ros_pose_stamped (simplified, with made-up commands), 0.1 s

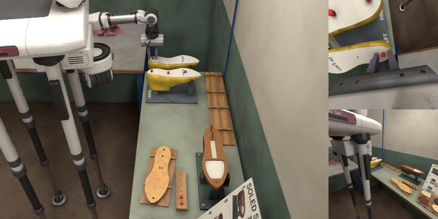R 508 312 169, 0 1 -100, -98 18 0, 25. Base. Camera 345 -1068 1041, 12 73 -67, 99 -16 0
pose: {position: {x: 0.5084, y: 0.3118, z: 0.1685}, orientation: {x: -0.641, y: 0.767, z: 0.002, w: 0.003}}
gripper: {position: 0.0252}
base: {forward: 0.0000, left: 0.0000, turn_left: 0.000}

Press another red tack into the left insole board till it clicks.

pose: {position: {x: 0.5084, y: 0.3118, z: 0.1690}, orientation: {x: -0.641, y: 0.767, z: 0.004, w: 0.003}}
gripper: {position: 0.0255}
base: {forward: -0.0001, left: 0.0000, turn_left: 0.000}
